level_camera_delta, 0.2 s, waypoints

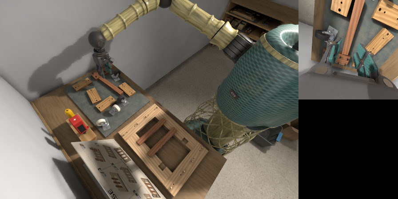R -241 668 676, 0 100 0, -64 0 -77, 46. Base. Camera 1652, 6 81 58, 100 -8 0

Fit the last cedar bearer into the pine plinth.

R494516505500497501500 B500500500
